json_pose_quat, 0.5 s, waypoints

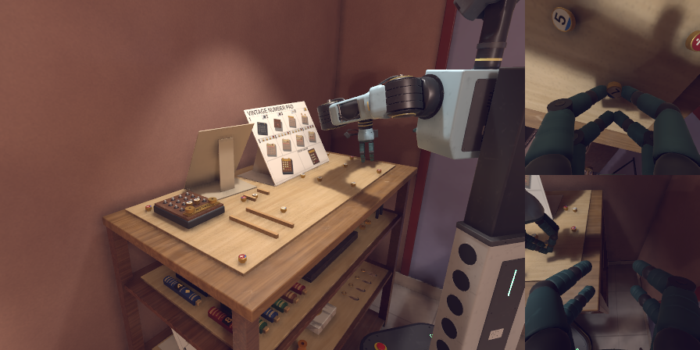R 481 -193 149, 65 46 -61, 58 -82 0, 49, tips 19 -32 131, 19 32 131, -19 32 131, -19 -32 131. L 488 51 43, -12 -12 -99, 84 -55 -4, 14, tips 18 17 130, 19 -13 131, -19 -4 129, -19 8 129. Base. Camera -672 802 418, 92 -22 -33, -23 -97 0
{"right": {"position": [0.481, -0.193, 0.149], "rotation": [0.134, -0.854, -0.272, -0.423], "gripper": 0.049, "thumb": [0.019, -0.032, 0.131], "index": [0.019, 0.032, 0.131], "middle": [-0.019, 0.032, 0.131], "ring": [-0.019, -0.032, 0.131]}, "left": {"position": [0.488, 0.051, 0.043], "rotation": [0.022, 0.876, 0.475, -0.081], "gripper": 0.014, "thumb": [0.018, 0.017, 0.130], "index": [0.019, -0.013, 0.131], "middle": [-0.019, -0.004, 0.129], "ring": [-0.019, 0.008, 0.129]}, "base": [0.000, 0.000, 0.000]}

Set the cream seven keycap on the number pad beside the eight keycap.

{"right": {"gripper": 0.048}, "left": {"position": [0.424, 0.208, 0.050], "rotation": [0.000, 0.663, 0.749, -0.010], "gripper": 0.000, "thumb": [0.018, 0.005, 0.126], "index": [0.019, 0.005, 0.122], "middle": [-0.019, 0.011, 0.122], "ring": [-0.019, -0.007, 0.122]}}
